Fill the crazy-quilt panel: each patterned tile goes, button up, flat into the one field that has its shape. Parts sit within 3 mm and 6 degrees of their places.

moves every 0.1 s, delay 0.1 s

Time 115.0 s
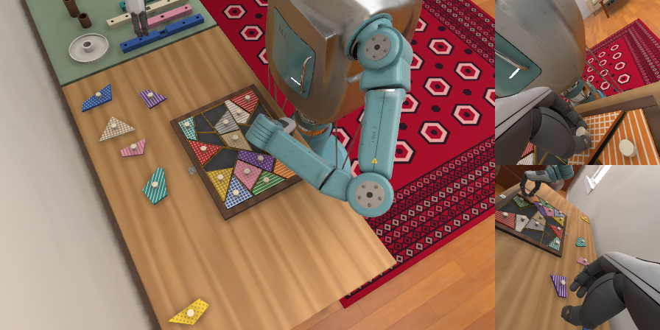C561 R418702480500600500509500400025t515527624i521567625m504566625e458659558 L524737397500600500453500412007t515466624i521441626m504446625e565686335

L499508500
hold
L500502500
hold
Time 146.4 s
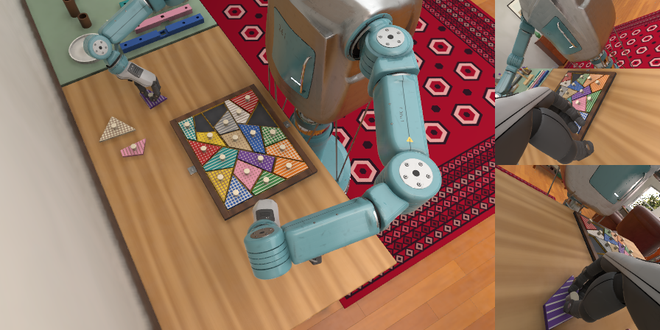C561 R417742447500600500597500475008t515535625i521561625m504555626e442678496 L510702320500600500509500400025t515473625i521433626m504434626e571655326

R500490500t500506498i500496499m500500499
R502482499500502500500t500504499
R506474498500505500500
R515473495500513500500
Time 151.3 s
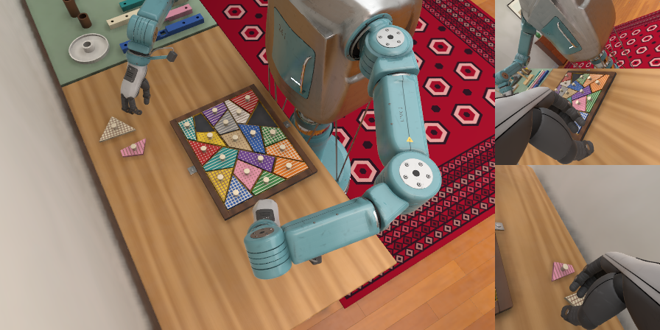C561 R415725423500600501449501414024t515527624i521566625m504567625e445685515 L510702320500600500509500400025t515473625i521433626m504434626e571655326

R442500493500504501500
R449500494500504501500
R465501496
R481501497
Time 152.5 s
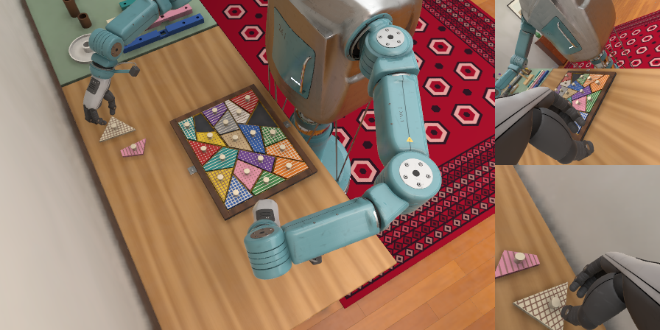C561 R392733417500600501443500418024t515527624i521566625m504567625e443683498 L510702320500600500509500400025t515473625i521433626m504434626e571655326

R503523498t500505500i500495500m500496500
R501513499m500496500
R501507500t500504500i500495500m500496500
Rt500504500i500495500m500496500
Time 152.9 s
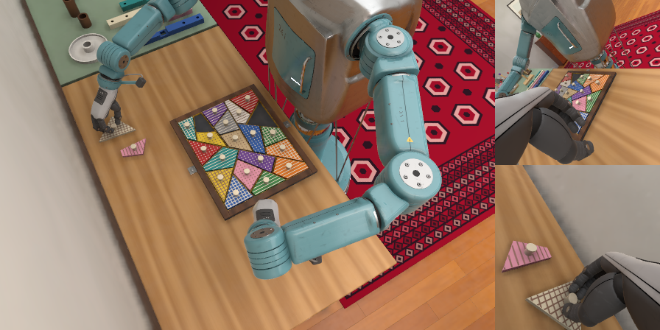C561 R393742417500600501443500418016t515531624i521562625m504563625e445686497 L510702320500600500509500400025t515473625i521433626m504434626e571655326

Ri500495500m500496500
Rt500504500i500495500m500496500
Rt500499500i499500500m500496500
Rm500496501
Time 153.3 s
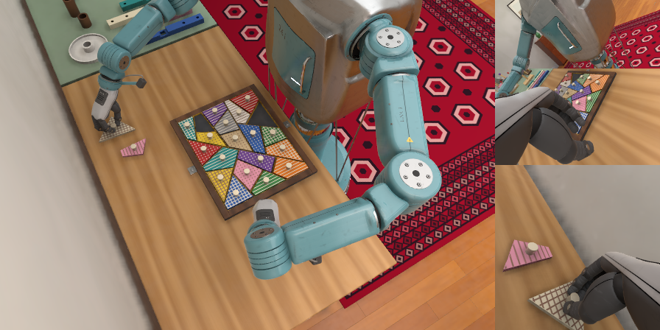C561 R393742417500600501443500418009t515534625i522558626m504558625e445686497 L510702320500600500509500400025t515473625i521433626m504434626e571655326

Rm500495500
R500496500m500495500
R500490500t500503499i500498499m500499499
R502481500500499500500t500506499i500496499
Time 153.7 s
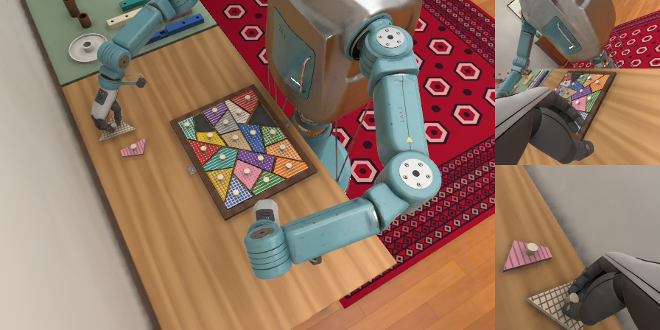C561 R393740417500600500443500418009t515532624i521559626m504553626e445686497 L510702320500600500509500400025t515473625i521433626m504434626e571655326

R507474501500497500500
R520473502500491500500
R538478503500484499500m500499500
R553486504500478499500
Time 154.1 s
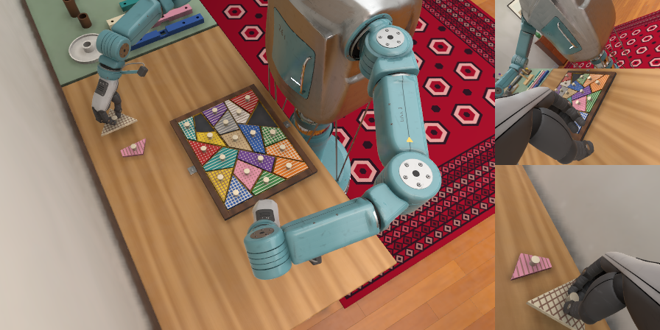C561 R399731417499600500450500413008t515534624i521559626m504555625e444684501 L510702320500600500509500400025t515473625i521433626m504434626e571655326

R562494505500474500500
R566499506500472500500
R568501505500471499500e503503519
R568501505500472499500e503501513
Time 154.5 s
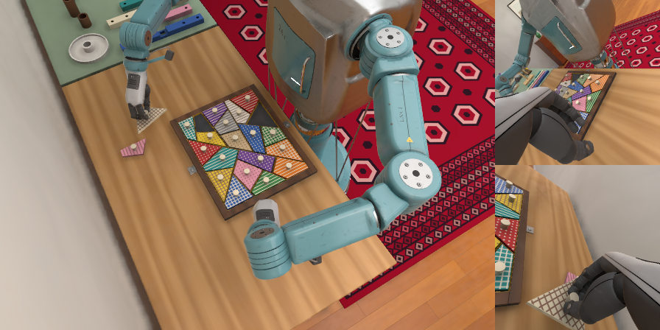C561 R424728420499600500485500401008t515534624i521558626m504555625e445686512 L510702320500600500509500400025t515473625i521433626m504434626e571655326

R568501505501472499500
R568501505501471499500
R568502506501471499500
R567501505500471499500
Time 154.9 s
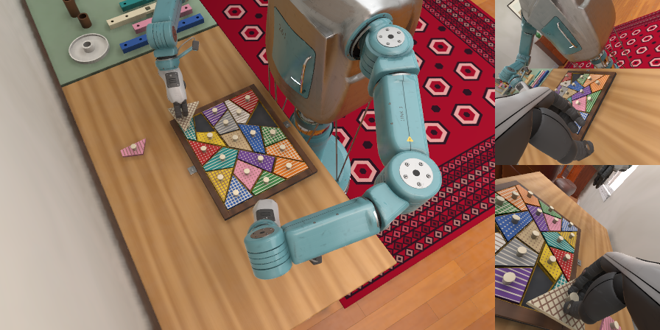C561 R452728422499600500525500403008t515534624i521558626m504555625e446686516 L510702320500600500509500400025t515473625i521433626m504434626e571654326

R568501505500472499500
R568500505500472499500
R567500505501472499500
R566501505501472499500
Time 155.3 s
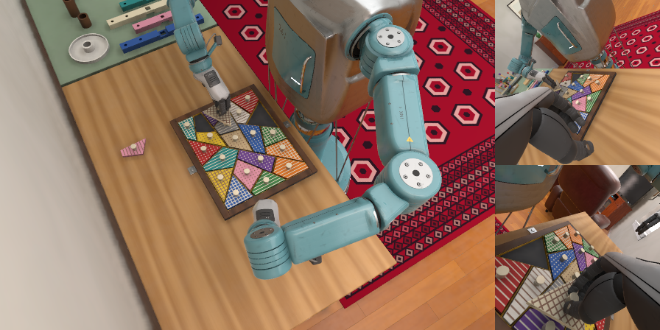C561 R480728425499600500561500421008t515534624i521558626m504555625e447690512 L510702320500600500509500400025t515473625i521433626m504434626e571654326

R564503505500473499500
R553508504500478499500
R537515503500484499500
R521519501500491499500
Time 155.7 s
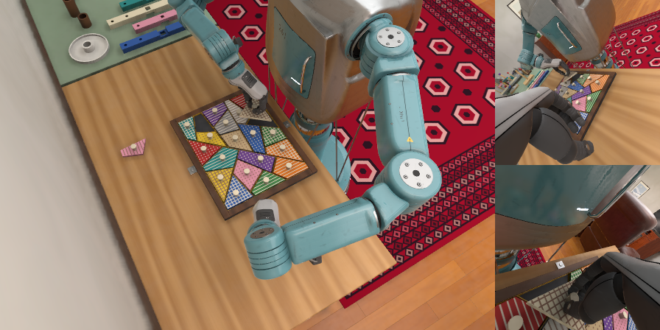C561 R506732427500600500586500449008t515534624i521558626m504555625e451696499 L510702320500600500509500400025t515473625i521433626m504434626e571654326

R508517501
R502512500500499500500
hold
hold
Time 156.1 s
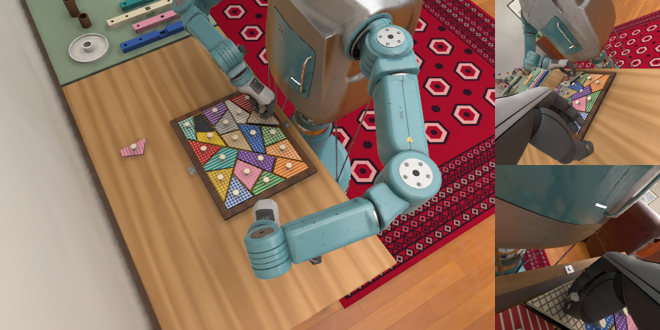C561 R508737427500600500588500452008t515534624i521558626m504555625e453698499 L510702320500600500509500400025t515473625i521433626m504434626e571654326

hold
hold
R499501500500503500500
R499503499500506500500
R500507499500505500500
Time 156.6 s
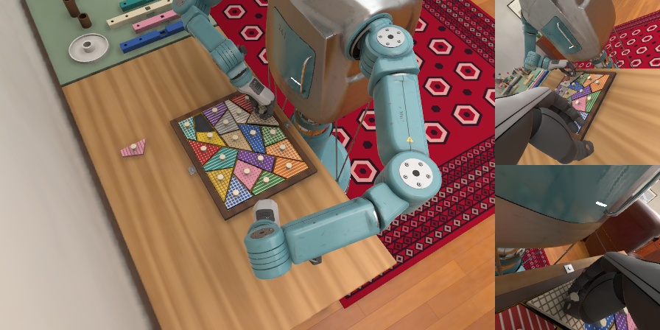C561 R508738427500600500586500448008t515534624i521558626m504555625e453698500 L510702320500600500509500400025t515473625i521433626m504434626e571654326

R500510500
R500508500
hold
hold
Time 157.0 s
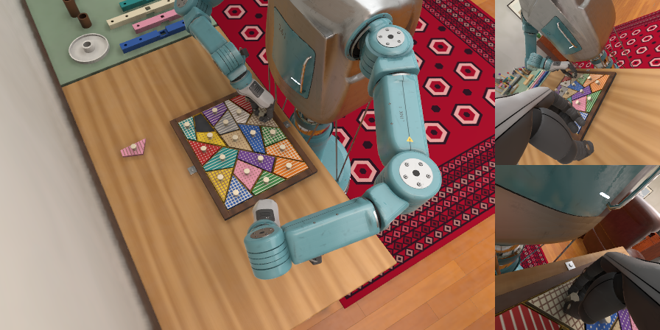C561 R508740427500600500585500447008t515533625i521559626m504554625e454700500 L510702320500600500509500400025t515473625i521433626m504434626e571654326

R500500500t501502500i500498500
Rt500501500i500501500
Rt500499500m500501500
Rt500498500i500502500m500502500
R500500500t500497500i500502500m500503500
R500499500t500497500i500503500m500504500
R500497500t500492500i500508500m500511500
R498493500t500494500i500506500
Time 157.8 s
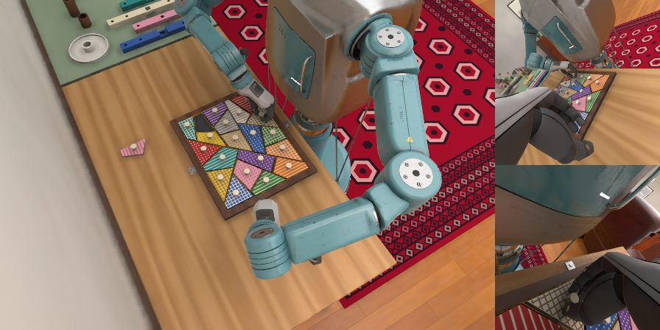C561 R508740427500600500585500447015t515530625i521561626m504558625e454699500 L510702320500600500509500400025t515473625i521433626m504434626e571654326

R490486497500502500500t500497500
R478480494500505500500
R461478489500510500500t500501500
R446480485500513500500e485479507
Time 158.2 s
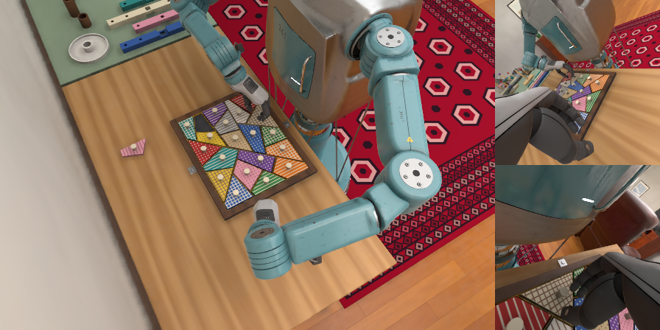C561 R502733425500600500582500443026t515526625i521567626m504567625e452697500 L510702320500600500509500400025t515473625i521433626m504434626e571654326

R437483482500515500500
R434487481500515500500
R433491481500516500500
R434493482500516500500
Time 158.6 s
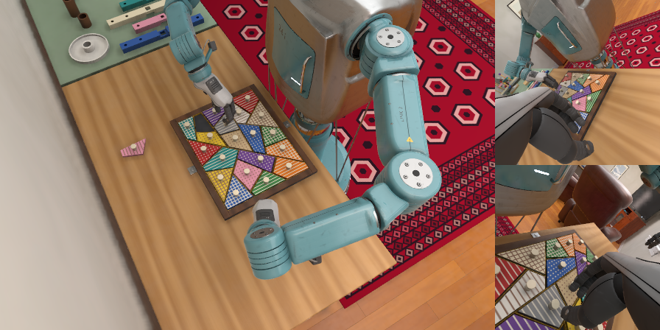C561 R472727416501600500566500425025t515526625i521567626m504567625e446688502 L510702320500600500509500400025t515473625i521433626m504434626e571655326

R434496482500516501500
R434499481500516501500
R433500481500516501500
R433500481500515501500
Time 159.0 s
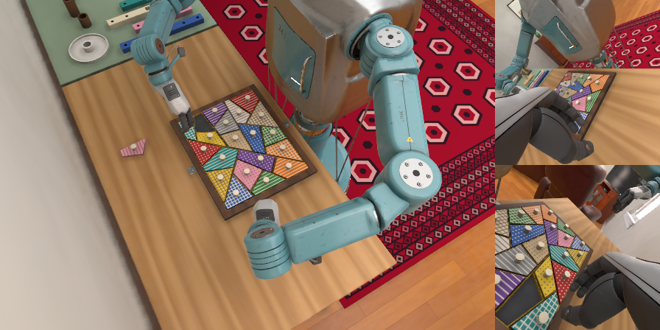C561 R444725408501600501547500412025t515526625i521567626m504567625e444684497 L510702320500600500509500400025t515473625i521433626m504434626e571655326

R434500481500515501500
R435500481499516501500
R441500483499515501500
R448501485500512502500
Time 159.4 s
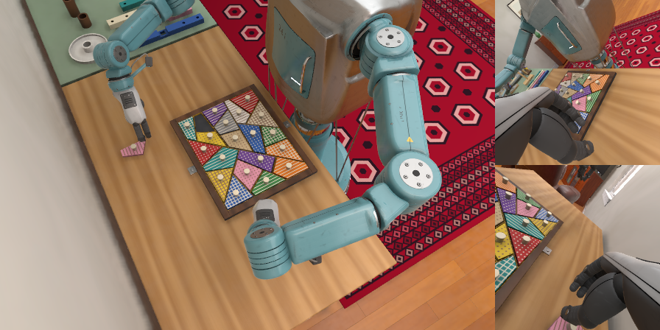C561 R418725400501600500527499404025t515526625i521567626m504567625e445678484 L510702320500600500509500400025t515473625i521433626m504434626e571655326

R462501489501509502500
R478501493500506501500
R490500497500503501500
R496500499
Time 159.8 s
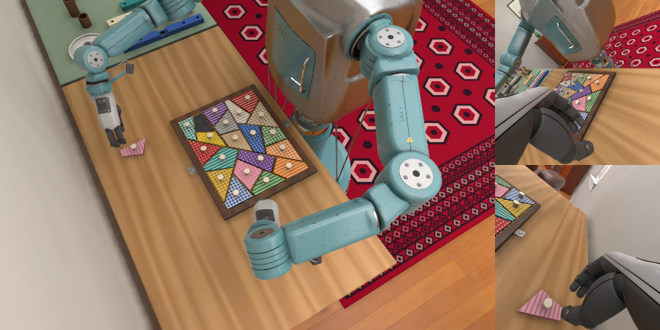C561 R407725397501600500518500402025t515526625i521567626m504567625e447672473 L510702320500600500509500400025t515473625i521433626m504434626e571655326

hold
hold
hold
R507515501
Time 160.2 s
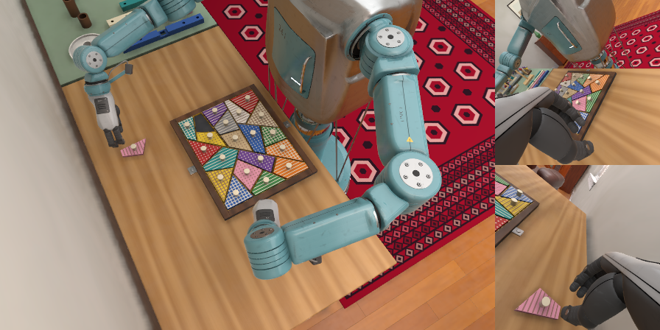C561 R407725397500600500517500402025t515526625i521567626m504567625e447672472 L510702320500600500509500400025t515473625i521433626m504434626e571655326

R513530501
R513536501
R508531501t500504500i500496500m500497500
R504523500t500506500i500494500m500495500
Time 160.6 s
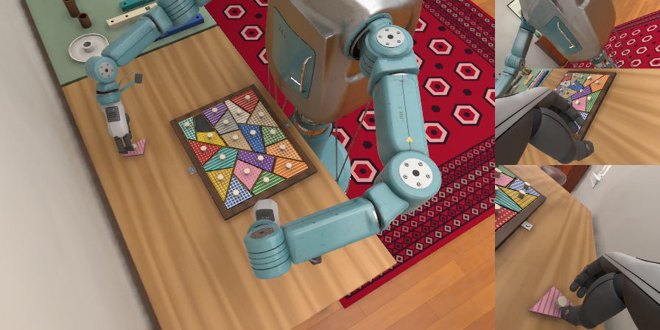C561 R411737398500600500517500402025t515527625i521567626m504567625e448678474 L510702320500600500509500400025t515473625i521433626m504434626e571655326

R502515500t500506500i500494500m500495500
R500506500t500506500i500493500m500495500
Rt500506500i500493500m500495500
Rt500505500i500493500m500495500
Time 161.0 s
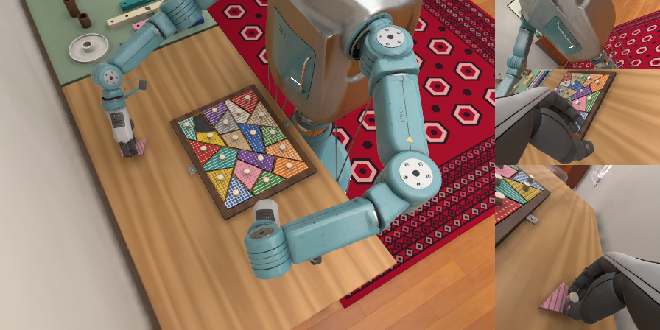C561 R412742398500600500517500402011t515533625i521559626m504560626e450680473 L510702320500600500509500400025t515473625i521433626m504434626e571655326

Rt500500499i500499499m500494500
Rm500494500
Rm500494500
Rt501505499i500495499m500500499
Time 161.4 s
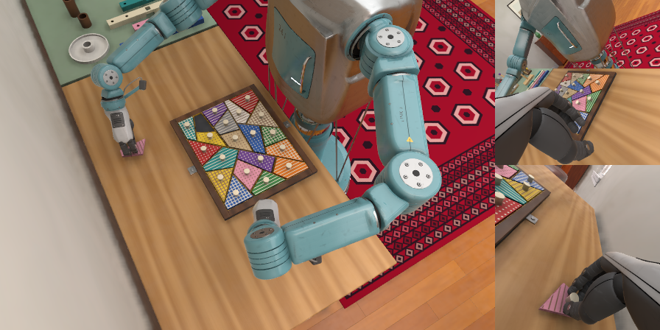C561 R412742398500600500517500402009t515532625i521559626m504554626e450680473 L510702320500600500509500400025t515473625i521433626m504434626e571655326

R500497500t501507499i500494499
R500490500e494496507
R502481501500502500500t500506499
R506474502500505500500m500499500
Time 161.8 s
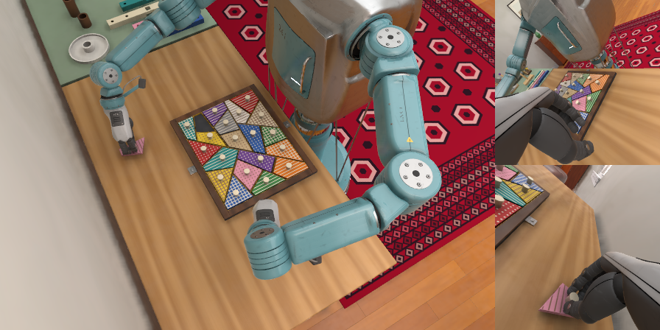C561 R412739398500600500517500401007t515534625i522558626m504555625e449680474 L510702320500600500509500400025t515473625i521433626m504434626e571655326

R513475506500511500500
R521482510500518500500
R528489512500523500500
R532491512500526499500e499510535
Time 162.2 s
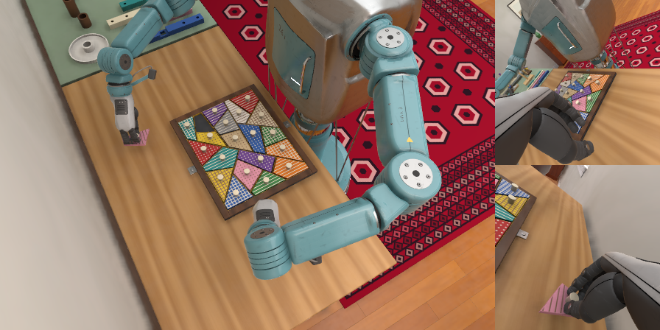C561 R419730402499600501493501400007t514534625i522558626m504555625e444681492 L510702320500600500509500400025t515473625i521433626m504434626e571655326

R537495513499530499500
R541498516499535499500
R546500519500540500500
R551499520500545500500
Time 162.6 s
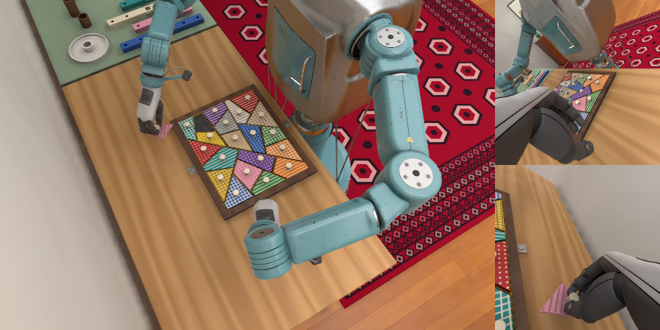C561 R436729409500600501447501415007t514534625i522558626m504555625e446688502 L510702320500600500509500400025t515473625i521433626m504434626e571655326

R554500521499548500500
R554501522499548500500
R546506519500541500500
R533514513501529500500
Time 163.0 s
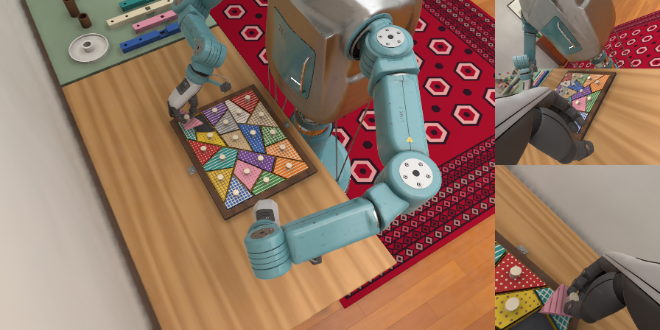C561 R457730418500600499407499464007t514534625i522557626m504555625e456701494 L510702320500600500509500400025t515473625i521433626m504434626e571655326

R519519507501517500500t502505498
R508518503
R502513500e501502500
hold
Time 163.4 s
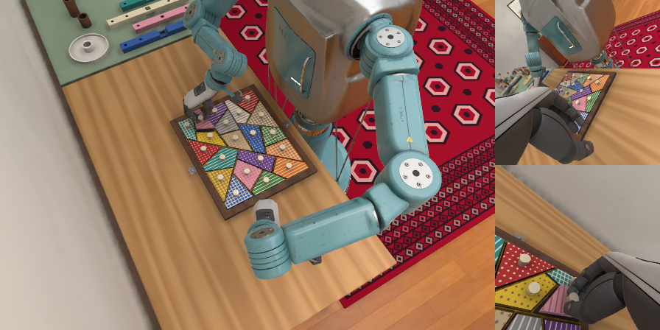C561 R461736420499600500402499479007t515534624i522557626m504555625e461705492 L510702320500600500509500400025t515473625i521433626m504434626e571655326

hold
hold
R500502501500502499500
R500505501500504499500
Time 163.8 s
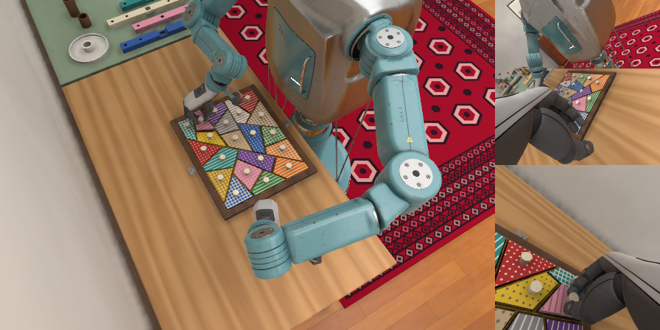C561 R461737420500600500402499478007t515534624i522557626m504554625e460705492 L510702320500600500509500400025t515473625i521433626m504434626e571655326

R500508501
R500509500
R500506500
hold
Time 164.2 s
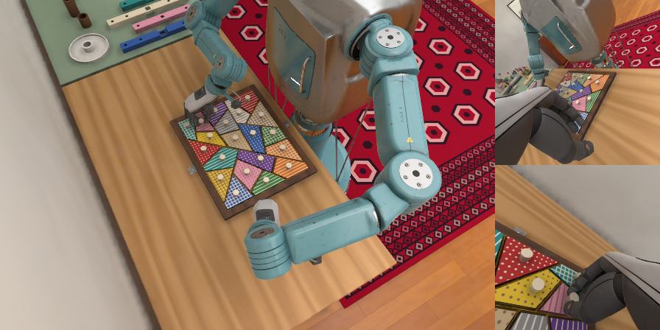C561 R461740420500600500402500482007t515534624i522557626m504554625e461706492 L510702320500600500509500400025t515473625i521433626m504434626e571655326

hold
R500501500t501503500i500498500
Rt500501500i500500501
Rt500499500i500501500m500501500
Rt500499499i500502499m500502500
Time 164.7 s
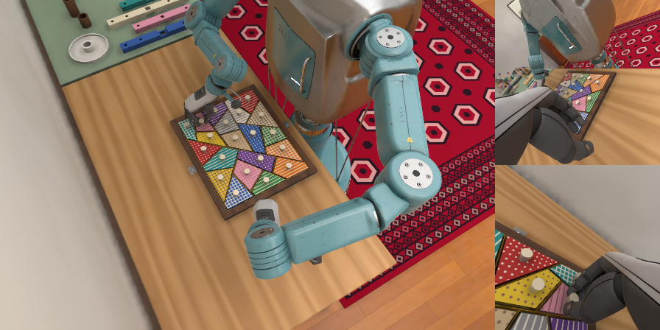C561 R461740420500600500402500482009t515532625i522557627m504555625e461706492 L510702320500600500509500400025t515473625i521433626m504434626e571655326

R500501500t500498499i500503499m500503500
R500499500t500497500i500504500m500504500
R500496500t500492500i500511500m500510500
R499492501500499500500t500495500m500509500
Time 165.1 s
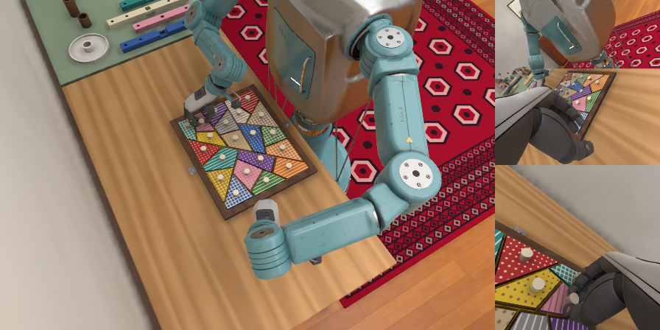C561 R461740420500600500402500482014t515530624i522560626m504558625e461706492 L510702320500600500509500400025t515473625i521433626m504434626e571655326

R495483507500494500500t501498500i499505499m500507500
R489474515500487500500
R480468527500476500500t500495500i500505500m500507500
R473467537500466500500t500489500i500511500m500512500e470463568
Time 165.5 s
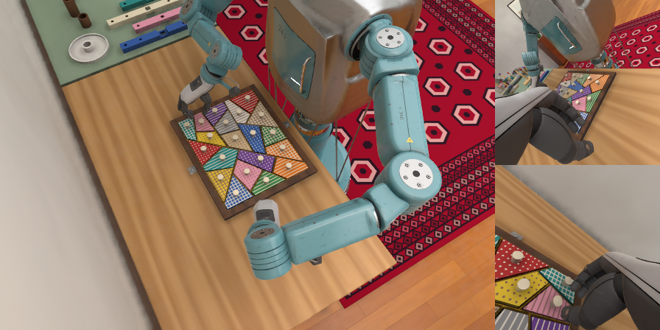C561 R458732424500600500405500469026t515526624i521567625m504567625e458703496 L510702320500600500509500400025t515473625i521433626m504434626e571655326

R468467544501460500500t500484500i500515500m500516500
R468469546501458500500t500482500i500517500m500517500
R468472546500458499500t500482500i500518500m500518500
R468475546500458499500t500481500i500515500m500518500
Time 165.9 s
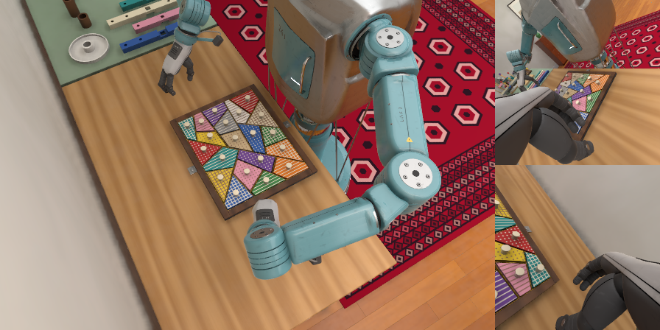C561 R444717445500600501443501418067t515506624i521588625m504588625e449680536 L510702320500600500509500400025t515473625i521433626m504434626e571655326

R468479544499461499500t500482499i500514500m500518500e516452553
R469482540499464499500i500509500
R469484539500465500500i500508499
R469484540500463500500
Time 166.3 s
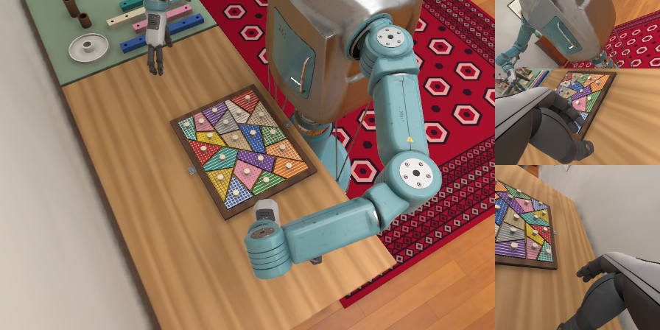C561 R431709462500600501493501400096t515489623i521603625m504605625e454665553 L510702320500600500509500400025t515473625i521433626m504434626e571655326

R470484541500462499500
R472485539500463499500
R478487532500469500500
R487492520500479500500
